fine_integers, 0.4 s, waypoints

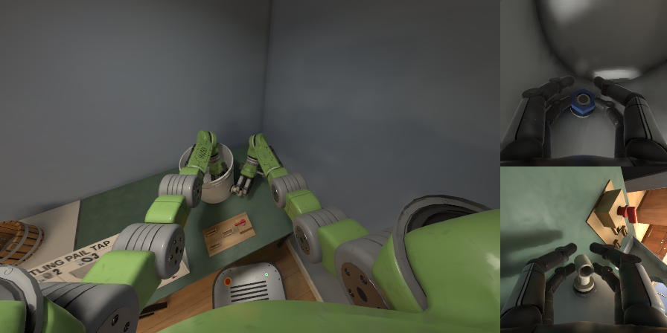R 485 -34 70, -54 38 -75, -63 40 66, 18, tips 18 -17 147, 18 17 146, -18 19 147, -18 -20 148. L 536 53 66, -43 -18 -89, 81 -50 -29, 27, tips 18 21 147, 18 -21 146, -18 -23 147, -18 23 147. Base. Camera 108 -12 815, 57 -9 -82, -15 -99 0
48453,-3417,7046,12774,-23511,-9077,1795,1830,-1700,14661,1842,1695,14630,-1842,1936,14741,-1842,-2021,14760,53603,5331,6602,-25602,-15324,7243,2652,1842,2127,14682,1842,-2125,14638,-1842,-2345,14669,-1842,2315,14667,0,0,0

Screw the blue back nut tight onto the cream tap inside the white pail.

48324,-3464,7032,12440,-23101,-9748,1834,1831,-1717,14666,1842,1730,14641,-1842,1287,14542,-1842,-1185,14548,53583,5340,6559,-25591,-15352,7229,2689,1842,2142,14686,1842,-2106,14659,-1842,1375,12877,-1842,-1351,12882,-3,-8,-4
